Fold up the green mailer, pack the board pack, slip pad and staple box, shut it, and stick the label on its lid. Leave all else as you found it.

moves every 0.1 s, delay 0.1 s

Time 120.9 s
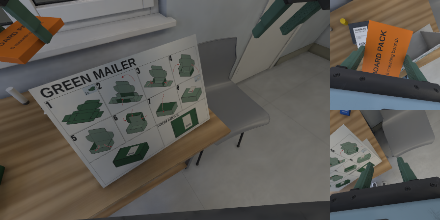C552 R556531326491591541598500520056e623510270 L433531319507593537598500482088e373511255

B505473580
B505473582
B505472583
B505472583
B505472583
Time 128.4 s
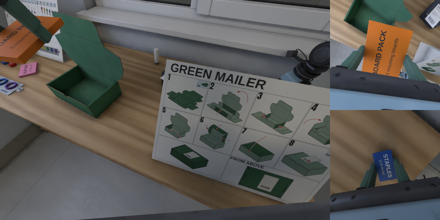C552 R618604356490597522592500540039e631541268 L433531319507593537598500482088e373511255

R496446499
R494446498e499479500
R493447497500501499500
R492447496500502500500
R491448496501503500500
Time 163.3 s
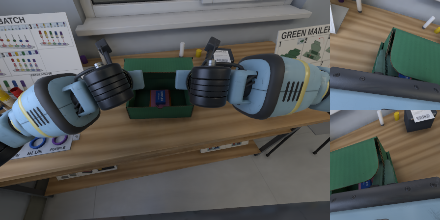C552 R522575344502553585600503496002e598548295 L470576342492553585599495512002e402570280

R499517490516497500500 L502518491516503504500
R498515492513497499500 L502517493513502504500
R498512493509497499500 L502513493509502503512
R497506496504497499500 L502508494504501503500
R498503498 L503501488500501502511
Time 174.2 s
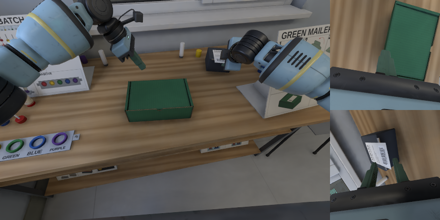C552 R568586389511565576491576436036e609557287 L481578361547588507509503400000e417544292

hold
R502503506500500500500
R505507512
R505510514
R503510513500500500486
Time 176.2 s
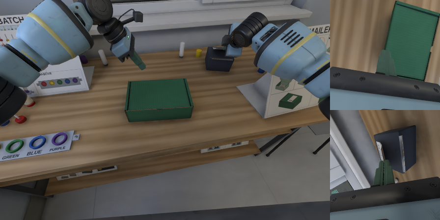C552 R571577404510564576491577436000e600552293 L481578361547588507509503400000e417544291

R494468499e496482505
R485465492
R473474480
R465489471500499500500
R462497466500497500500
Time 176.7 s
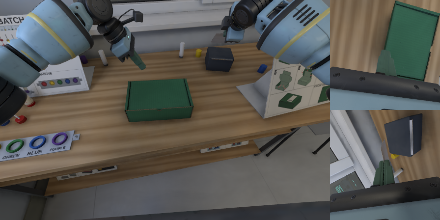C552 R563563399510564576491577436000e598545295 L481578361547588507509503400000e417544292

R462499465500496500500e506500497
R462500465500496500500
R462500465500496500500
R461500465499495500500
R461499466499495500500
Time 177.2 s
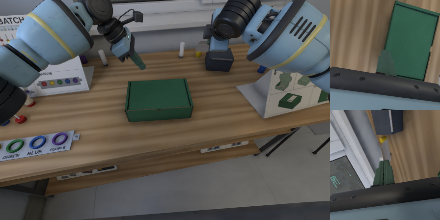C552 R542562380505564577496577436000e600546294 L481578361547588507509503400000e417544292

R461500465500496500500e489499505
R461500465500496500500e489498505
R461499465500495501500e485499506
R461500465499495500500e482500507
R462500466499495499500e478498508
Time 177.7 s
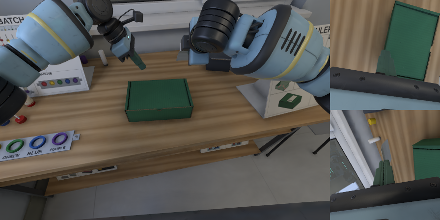C552 R521562362498564577502577436000e594547296 L481578361547588507509503400000e417544292

R461499466500495498500
R461500465500496498500
R464504467
R475510477500500501500e479503504
R487515488500502503500
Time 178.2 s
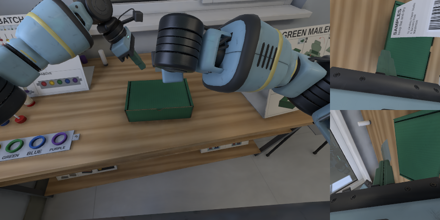C552 R503562345495564577508577436000e580547300 L481578361547588507509503400000e417544292

R496511495
hold
hold
R500500500499500500500
hold
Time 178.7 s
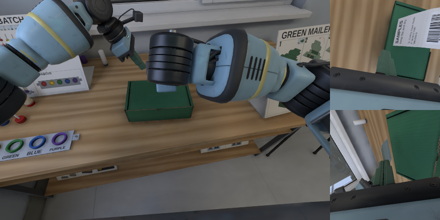C552 R499566342494564577505577436000e577549301 L481578361547588507509503400000e417544292

hold
R500514502500501500500 L503502497
R500526502500502500500e497528496 L507505494
R500528495e496536494 L513509491
R501521487e497533493 L520511488
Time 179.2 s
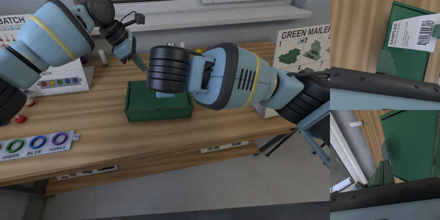C552 R499573342496565576504576435000e576554300 L483579359547588507509503400000e416545291

R501520483e497534491 L525513486
R501523484e497537488 L528515486
R501525488e497536486 L526516489
R500524492e498530487 L522516491
R500515495e499518492 L514514495
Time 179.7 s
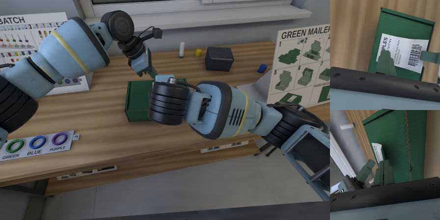C552 R500586335496565576504576435000e575573294 L496587353547588507509503400000e419549292

R500505498 L507511498
L503509500
L501508500
L500507500
L500509500
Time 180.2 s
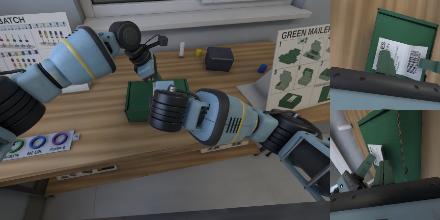C552 R500588334496564576504576436000e575577292 L499591352547588507509503400000e421552292

L500509500499500501500
R500501500500500501500
hold
hold
R500500500499500501510
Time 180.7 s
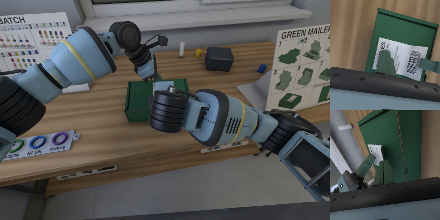C552 R500588334496564577504577436000e575577293 L499591352547588507509503400000e421552292

hold
hold
hold
R500499499500500500500
R500495495e497505498
R500491490e494509496 L500508500
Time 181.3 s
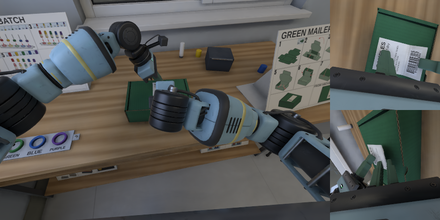C552 R500588334496564576503576436010e575578293 L499591352547588507509503400000e421552292

R502488486500498497500e494504498 L500503500
R504485483500495495530e499496502 L499498499499500502528
R516484479498494496500e512493502 L494495496499500508500
R530484476495493498500e527494499 L488494491499500515500
R540486476492487495500e542491495 L486497480498500521500e503477503
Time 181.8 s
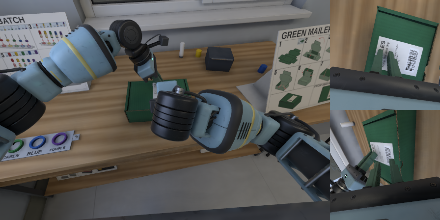C552 R503581325494565575511575435029e575578292 L498591351543590506509502400019e422550292

R543490479490480490500e551488492 L486501473498500524500
R545491480490476488500e559477489 L490504481498500524500
R545492480489475487500e566462486 L496506493498500521500
R546493480489475487500e566458478 L500506499499500513500
R545493480489476488500e556468472 L500507500
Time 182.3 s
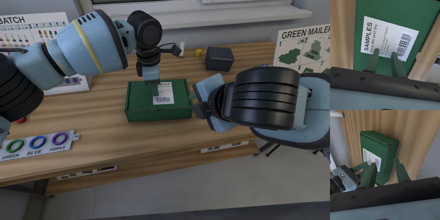C552 R525575313482579559546560434040e603567287 L492592343504600504508503400028e428541294

R536493483490480490500e540480475 L499509500499500501500
R526495488492486493500 L500508500
R515497495496493496500
L499509500
R500501501499499500500
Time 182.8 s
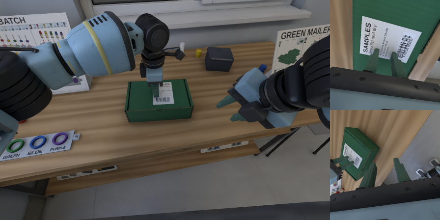C552 R542572306480589541573542445040e622557277 L492593343500600503508503400028e431541294

hold
hold
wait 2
R500501502
R500501503
hold
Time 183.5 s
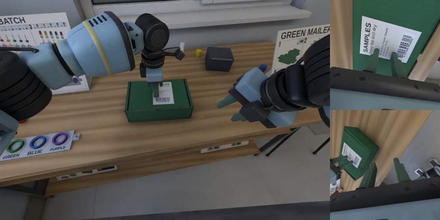C552 R542572306479589540573542446040e622557276 L492593343500600503508503400028e431541294

hold
hold
L502502500
L506496500
L516496501
L523500502
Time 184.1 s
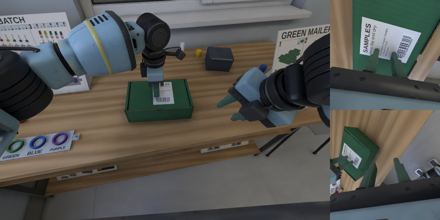C552 R542572306479589540573541446040e622557276 L493593343500600503508503400028e432540294

R501500500 L517508501
L507511501
L503503501
L506497501
L516496502
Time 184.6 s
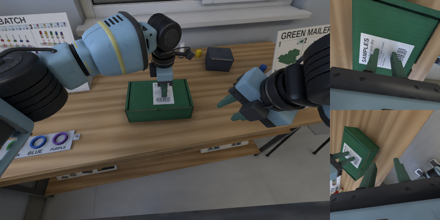C552 R542572306479589540573542446040e622557276 L500593343500600503508503400028e439541295

L523499502
L517507500
L506510500
L500503501
L500496501500500500540
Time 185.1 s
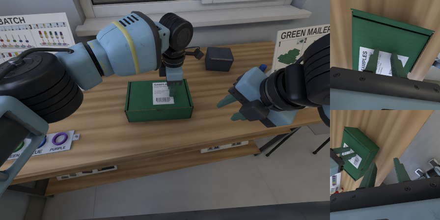C552 R542572306479589540573542446040e622557276 L507593344500600503508503400028e447541294

L500494501500500500540
L499495500500500500540
L499499499500500500540
L500501500500500500534
L500502501
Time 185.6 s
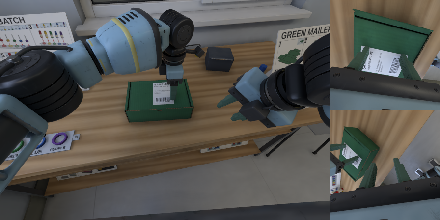C552 R542572306479589540573541446040e622557276 L507591344500600503508503400078e447540294

L500502500
L500502500
L500503500
L500507500e499500500
L499510500
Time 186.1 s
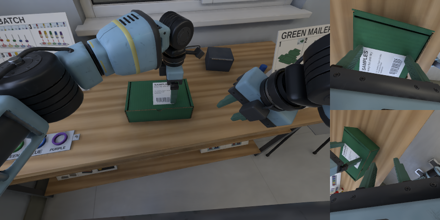C552 R542572306479589540573542446040e622557276 L507592344500600503508503400098e447541294

L497503500
L494496500
L484496499
L477500498
L482508498
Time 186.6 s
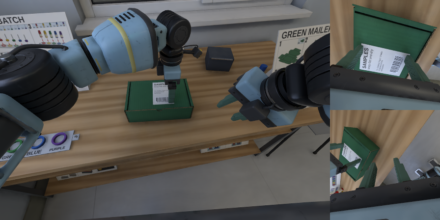C552 R542572306479589540573542446040e622557276 L504592343499600503508503400098e443540294

L493510500
L498503500
L494497500
L483496499
L477499498
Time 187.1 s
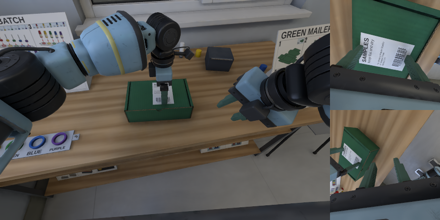C552 R542572306479589540573542446040e622557276 L499593343500600503508503400098e437541294

L483507498e483501499
L494510500
L499503500
L499494500
L499483500
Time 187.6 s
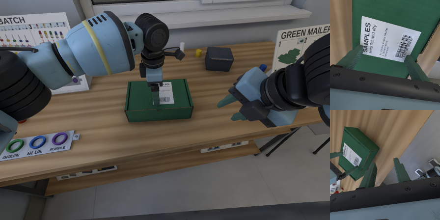C552 R542572306479589540573542446040e622557276 L492593343500600503508503400098e430541294

L498474498
L488473486500498500500
L475475473500494500462
L465482465500487500500e451492489
L463488461499481499500e450494486
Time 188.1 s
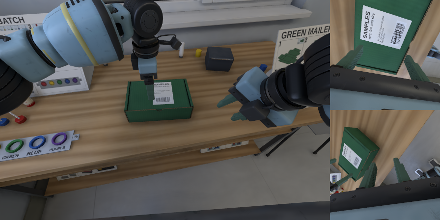C552 R542572306479589540573542446040e622557276 L487581337500600504512504401091e422536293

L463492460499478499500
L462494460499478500500
L462493460499478500500
L462493459498478500500
L462493459498478500500e459495472
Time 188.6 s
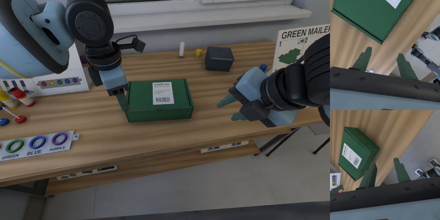C552 R542572306479589540573542446040e622557276 L468577318499600504544504410060e397534283

L463493461499479500500
L470494468499483500500
L479496477499487500500
L489498488499493500500
hold
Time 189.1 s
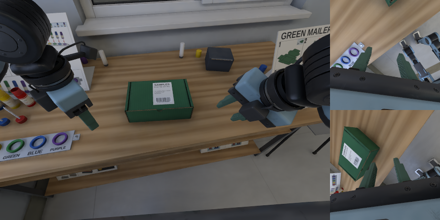C552 R542573306479589540573542446040e622557276 L450573298499600503574502433060e379533270

L499500499
hold
L500500500
hold
hold
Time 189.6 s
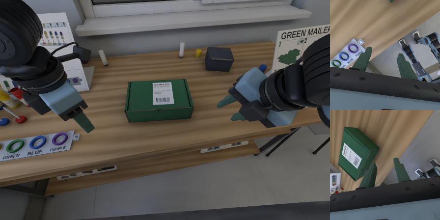C552 R542573306479589540573541446040e622557276 L448573297499600502575502434060e378533269

hold
hold
hold
hold
hold
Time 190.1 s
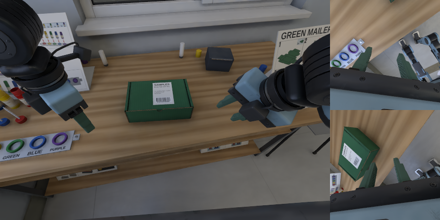C552 R542573306479589540573541446040e622557276 L449573297499600502575502434060e378533269

done
